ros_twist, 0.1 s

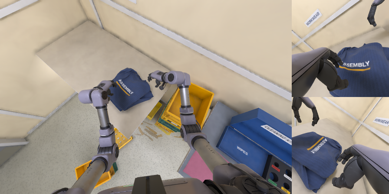R 569 -101 192, 2 14 -99, 82 56 9, 52, tips 15 13 124, 23 80 125, 5 81 125, -14 80 122, -35 81 110. L 545 197 187, 10 -12 -99, -94 30 -13, 47, tips 15 -16 124, 23 -78 125, 5 -78 125, -14 -78 122, -35 -78 110. Base. Camera 215 -6 834, 36 -4 -93, -11 -99 0

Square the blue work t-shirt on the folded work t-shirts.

right_twist: {linear: {x: 0.000, y: 0.000, z: 0.000}, angular: {x: 0.00, y: 0.00, z: 0.00}}
right_gripper: {position: 0.052}
right_thumb: {thumb_x: 0.000, thumb_y: 0.000, thumb_z: 0.000}
right_index: {index_x: 0.000, index_y: 0.000, index_z: 0.000}
right_middle: {middle_x: 0.000, middle_y: 0.000, middle_z: 0.000}
right_ring: {ring_x: 0.000, ring_y: 0.000, ring_z: 0.000}
right_little: {little_x: 0.000, little_y: 0.000, little_z: 0.000}
left_twist: {linear: {x: 0.000, y: 0.000, z: 0.000}, angular: {x: 0.00, y: 0.00, z: 0.00}}
left_gripper: {position: 0.047}
left_thumb: {thumb_x: 0.000, thumb_y: 0.000, thumb_z: 0.000}
left_index: {index_x: 0.000, index_y: 0.000, index_z: 0.000}
left_middle: {middle_x: 0.000, middle_y: 0.000, middle_z: 0.000}
left_ring: {ring_x: 0.000, ring_y: 0.000, ring_z: 0.000}
left_little: {little_x: 0.000, little_y: 0.000, little_z: 0.000}
cmd_vel: {linear: {x: 0.087, y: 0.300}, angular: {z: -0.48}}
